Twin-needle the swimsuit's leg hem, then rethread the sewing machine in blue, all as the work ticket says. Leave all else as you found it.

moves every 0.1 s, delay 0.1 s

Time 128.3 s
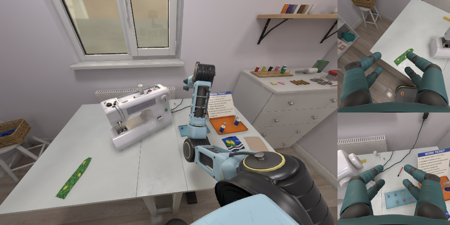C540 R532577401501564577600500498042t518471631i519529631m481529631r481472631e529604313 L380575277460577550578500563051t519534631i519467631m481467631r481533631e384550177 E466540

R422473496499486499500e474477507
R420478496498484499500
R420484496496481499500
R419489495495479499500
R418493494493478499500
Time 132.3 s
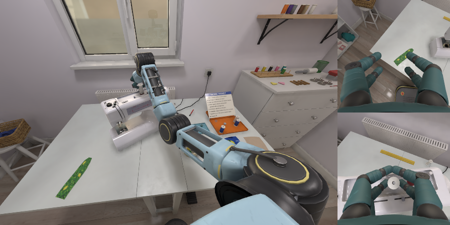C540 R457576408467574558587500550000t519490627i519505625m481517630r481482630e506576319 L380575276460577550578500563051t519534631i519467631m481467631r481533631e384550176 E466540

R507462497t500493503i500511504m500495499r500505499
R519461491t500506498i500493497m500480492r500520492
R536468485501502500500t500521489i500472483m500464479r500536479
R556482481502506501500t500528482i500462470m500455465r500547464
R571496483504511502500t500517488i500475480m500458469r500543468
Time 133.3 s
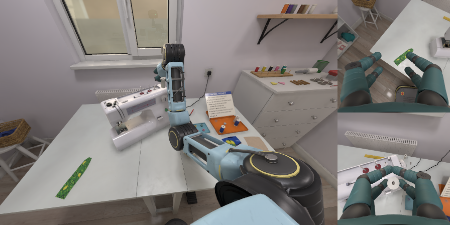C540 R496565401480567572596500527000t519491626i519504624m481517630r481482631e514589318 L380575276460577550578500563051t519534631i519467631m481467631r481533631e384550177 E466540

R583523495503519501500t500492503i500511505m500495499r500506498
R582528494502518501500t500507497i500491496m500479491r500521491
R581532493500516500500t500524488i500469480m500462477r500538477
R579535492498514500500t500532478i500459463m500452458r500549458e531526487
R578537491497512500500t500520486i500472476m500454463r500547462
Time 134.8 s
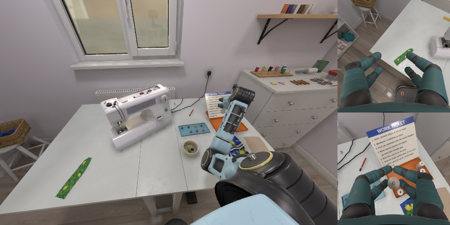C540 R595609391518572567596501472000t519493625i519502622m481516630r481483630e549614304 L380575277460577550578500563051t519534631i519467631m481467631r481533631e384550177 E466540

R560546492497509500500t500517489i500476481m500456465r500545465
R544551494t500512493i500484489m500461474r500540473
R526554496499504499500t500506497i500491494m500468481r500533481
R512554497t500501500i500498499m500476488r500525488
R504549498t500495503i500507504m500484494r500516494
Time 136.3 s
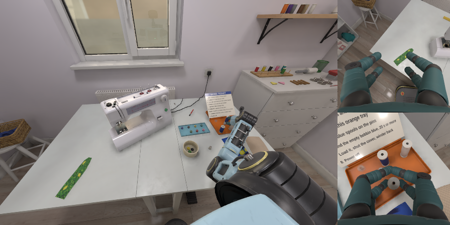C540 R613642389524574563593500464000t519492625i519502621m481517630r481483630e552618297 L380575277460577550578500563051t519534631i519467631m481467631r481533631e383550177 E466540

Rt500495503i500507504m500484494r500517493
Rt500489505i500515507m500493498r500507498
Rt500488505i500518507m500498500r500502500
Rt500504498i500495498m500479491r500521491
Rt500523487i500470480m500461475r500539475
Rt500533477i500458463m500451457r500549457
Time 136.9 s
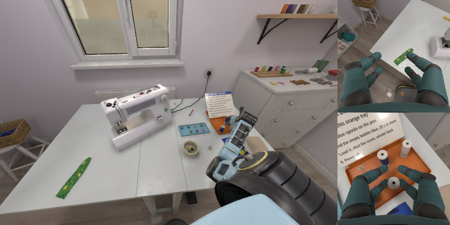C540 R613642389524574563593500464008t519486628i519511626m481517630r481482631e552618297 L380575277460577550578500563051t519534631i519467631m481467631r481533631e383550177 E466540

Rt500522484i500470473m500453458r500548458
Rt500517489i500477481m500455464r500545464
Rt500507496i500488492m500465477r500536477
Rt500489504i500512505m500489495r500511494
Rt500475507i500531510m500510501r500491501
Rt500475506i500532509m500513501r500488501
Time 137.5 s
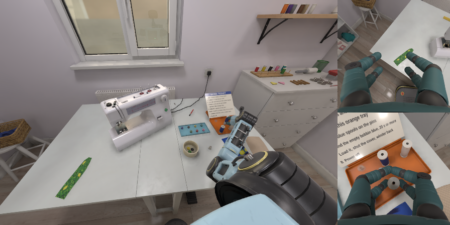C540 R613642389524574563593500464002t519487627i519506623m481517630r481482630e552618297 L380575277460577550578500563051t519534631i519467631m481467631r481533631e383550177 E466540

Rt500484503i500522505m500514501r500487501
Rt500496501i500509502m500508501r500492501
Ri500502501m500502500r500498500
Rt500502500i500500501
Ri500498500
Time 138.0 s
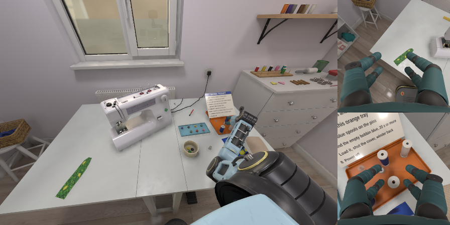C540 R613642389524574563593500464049t519467632i519532631m481530631r481470631e552618297 L380575277460577550578500563051t519534631i519467631m481467631r481533631e383550177 E466540

R500498499t500502500
R499493496
R497485492i500499500e500501496
R494473485i500499500e499502494
R489463479500499500500
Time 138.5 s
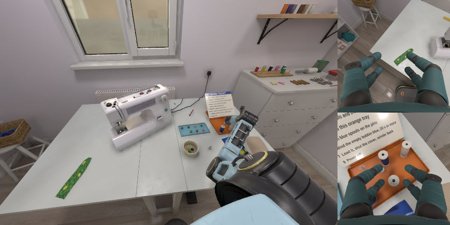C540 R612638387525574563593500464045t519470632i519530631m481529631r481471631e552619296 L380575277460577550578500563051t519534631i519467631m481467631r481533631e383550177 E466540

R474465474500496500500t500501499i500499500
R458474471500493500500i500499500
R450486474499491501500
R453495478499491501500
R468499486
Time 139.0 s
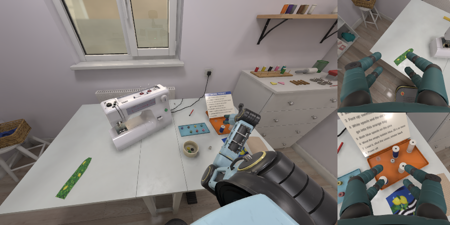C540 R599628377520574564595500470043t519471631i519530631m481529631r481471631e546621290 L380575277460577550578500563051t519534631i519467631m481467631r481533631e384550177 E466540

hold
hold
hold
hold
hold
hold
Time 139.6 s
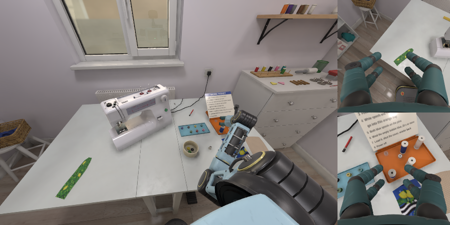C540 R593628375517575564597500474043t519471631i519530631m481529631r481471631e542623287 L380575277460577550578500563051t519534631i519467631m481467631r481533631e384550177 E466540

hold
R500500499
R499500499
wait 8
R501507503
R501515508
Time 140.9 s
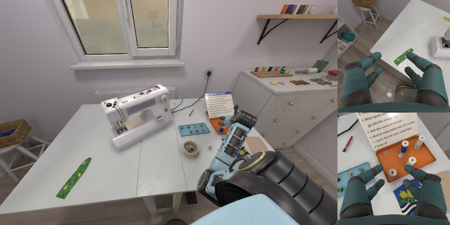C540 R592628375517575564597500474043t519471631i519530631m481529631r481471631e541623286 L380575277460577550578500563051t519534631i519467631m481467631r481533631e384550177 E466540

R502525513
R502529516
R502527515
R503522513
R503515510
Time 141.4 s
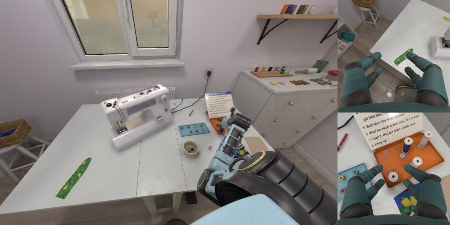C540 R593637380517575564597500474043t519471631i519530631m481529631r481471631e541622287 L380575277460577550578500563051t519534631i519467631m481467631r481533631e384550177 E466540

R503511507
R501506504
hold
hold
hold
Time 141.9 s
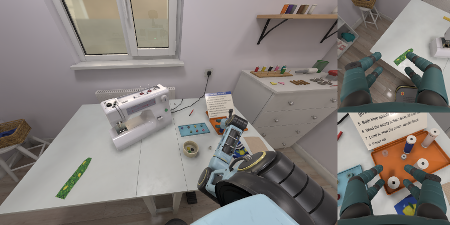C540 R593642383517575564597500474043t519471631i519530631m481529631r481471631e542622288 L380575277460577550578500563051t519534631i519467631m481467631r481533631e384550177 E466540

Rt500505500i500494500m500494500r500506500
Rt500511500i500488500m500488500r500512500
Rt500511500i500488500m500488500r500512500
Rt500504499i500494498m500493498r500507498
Rt500517494i500475490m500474489r500526489
Rt500528485i500460474m500459473r500542473
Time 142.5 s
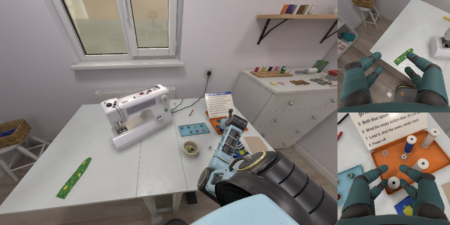C540 R593642383517575564597500474020t519482630i519518630m481519631r481481631e542622288 L380575277460577550578500563051t519534631i519467631m481467631r481533631e384550177 E466540

Rt500533478i500456462m500451458r500549458
Rt500520487i500472476m500455464r500546464
R501498500t499514491i500479484m500460472r500540472
R501491500t499508495i500486491m500467480r500534480
R501480500t500502498i500494496m500474487r500526487
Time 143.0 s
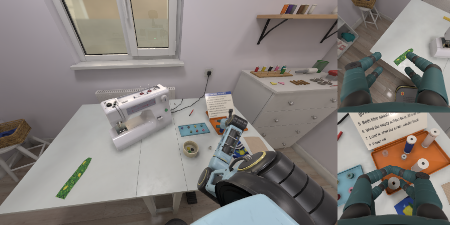C540 R593642383517575564597500474000t519493626i519502624m481517630r481483630e542622288 L380575277460577550578500563051t519534631i519467631m481467631r481533631e384550177 E466540

R500461499t500496501i500503501m500483493r500517493
R498443500t500491504i500512505m500492498r500508498e508494518
R489432502501498500500t500489504i500517506m500498499r500503499
R476430505502496500500t500497501i500506502m500490496r500511496
R457437508503493500500t500513494i500483491m500472486r500529486
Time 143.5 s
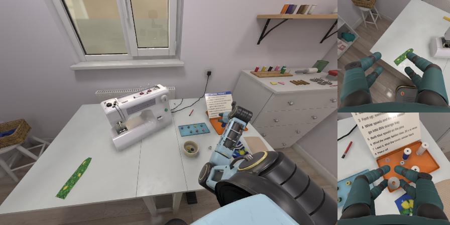C540 R592626384517574565597500475012t519484629i519512628m481518631r481482631e544620293 L380575277460577550578500563051t519534631i519467631m481467631r481533631e384550177 E466540

R443444511504492500500t500527484i500463473m500457469r500543469
R433451513505490500500t500529480i500462465m500451457r500549456
R429453514505490500500t500519488i500474478m500454463r500546462
R428455514505489500500t500513493i500481486m500459472r500541471
R428454515505489500500t500508496i500488492m500466479r500535479e480485519
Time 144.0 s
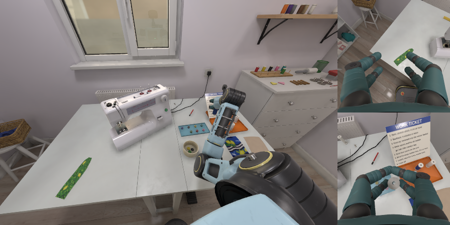C540 R567600389509570571599500487000t519492625i519502622m481517630r481484630e536615303 L380575277460577550578500563051t519534631i519467631m481467631r481533631e384550177 E466540

R429455515505489500500t500502499i500496497m500473486r500527486e480482520
R429455515505489501500t500496502i500504502m500481493r500519492e479480520
R429455514505489501500t500490504i500513505m500491497r500509497
R428456513504489500500t500487505i500518507m500498500r500502499
R426458512503488500500t500502499i500498499m500479491r500520491
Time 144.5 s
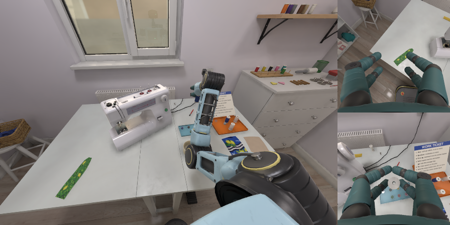C540 R540583395500566575600500500003t519487627i519506624m481518630r481483631e530608309 L380575277460577550578500563051t519534631i519467631m481467631r481533631e384550177 E466540

R425461511502486500500t500521489i500473483m500462476r500538476
R424465509501485500500t500533478i500458463m500451457r500549457
R423470508499484499500t500523484i500469472
R421475505496482499500t500516490i500478483m500456466r500545466
R420479504494481498500t500511494i500486490m500462474r500539474
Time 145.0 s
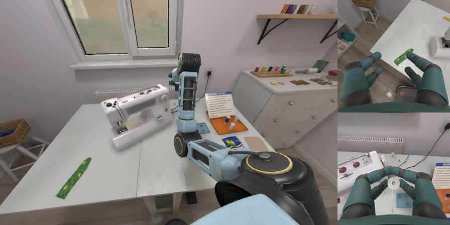C540 R509568400487565575598499519000t519492624i519501621m481516630r481483630e518595316 L380575277460577550578500563051t519534631i519467631m481467631r481533631e384550177 E466540

R419483502493480498500t500505498i500493496m500468482r500532482
R421485502493481498500t500499500i500501500m500476488r500524488
R426489505494483499500t500493503i500509504m500485494r500516494
R433494508495487499500t500488505i500517507m500495498r500506498
R444501514497492500500t500494503i500509505m500489496r500512496
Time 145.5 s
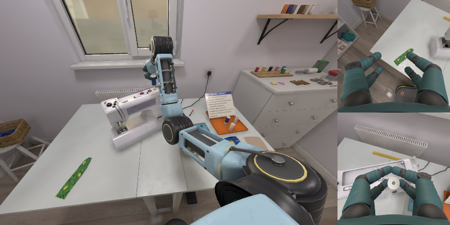C540 R473561403470573562589499545003t519487627i519506623m481517630r481482630e507575320 L380575276460577550578500563051t519534631i519467631m481467631r481533631e384550177 E466540

R455507516t500514493i500483490m500468482r500533482
R471511513t500530481i500462469m500453463r500547462
R485512507t500528480i500463467m500451457r500549456
R495509503501499501500t500518488i500475479m500453462r500547461
R500506500t500513493i500483488m500459471r500542470
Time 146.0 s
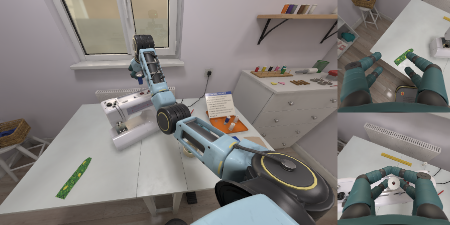C540 R458564408468574558587499549000t519493624i519501620m481516630r481484630e505567320 L380575276460577550578500563051t519534631i519467631m481467631r481533631e384550176 E466540

Rt500507496i500490493m500465478r500536477
Rt500502499i500497498m500472485r500528485
Rt500496502i500505502m500480491r500520491
Rt500490504i500513506m500490496r500511496
Rt500486505i500519508m500498499r500503499
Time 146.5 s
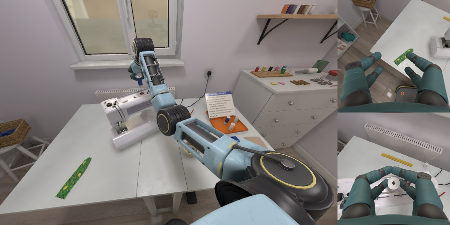C540 R457565408467574559587499550000t519490625i519503621m481517630r481483630e505568320 L380575276460577550578500563051t519534631i519467631m481467631r481533631e384550177 E466540

Rt500503499i500496499m500477490r500523490
R502499500t500523487i500471479m500459472r500541472
Rt500533478i500459463m500451457r500549456
Rt500522485i500471474
Rt500515491i500480485m500455466r500545465
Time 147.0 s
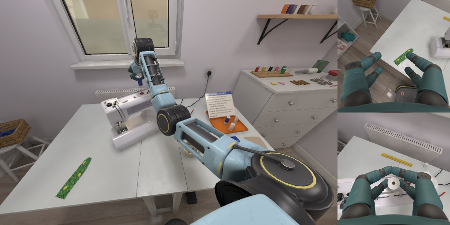C540 R457565408467574559587499550000t519492624i519501619m481516630r481484630e505568320 L380575276460577550578500563051t519534631i519467631m481467631r481533631e384550177 E466540

Rt500510495i500487492m500461474r500539474
Rt500505498i500494497m500467481r500533481
Rt500499501i500501501m500475488r500525488
Rt500493503i500509504m500484493r500516493
Rt500488505i500517507m500494498r500507498
Rt500491504i500513506m500493498
Rt500511495i500487493m500471485r500529485
Rt500529482i500464473m500455466r500545465
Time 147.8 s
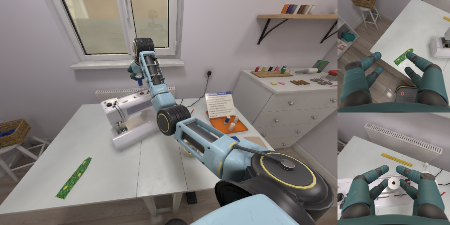C540 R457565408467574559587499550017t519481629i519514626m481518630r481482631e505568320 L380575276460577550578500563051t519534631i519467631m481467631r481533631e384550177 E466540

Rt500531479i500461466m500451457r500549456
Rt500519487i500474478m500453460r500548459
Rt500513492i500482487m500457469r500543468
Rt500508495i500489493m500463476r500537476
Rt500502499i500496498m500470484r500530484
Rt500497502i500504502m500478490r500522490
Rt500491504i500512506m500488495r500513495
Rt500486505i500520508m500498499r500503499
